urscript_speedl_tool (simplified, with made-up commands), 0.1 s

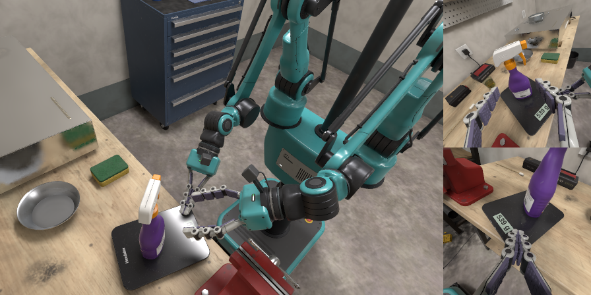R -4 686 403, -28 61 -74, -94 0 35, 0. L 18 537 303, -88 47 7, 13 10 99, 80. Camera 726, 10 72 68, 99 -14 0

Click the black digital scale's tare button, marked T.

right: speedl(in_tool([-0.006, 0.000, 0.000, 0.00, 0.00, 0.00]), a=5)
right: rq_move(255)
left: speedl(in_tool([0.000, 0.000, 0.000, 0.00, 0.00, 0.00]), a=5)
left: rq_move(79)
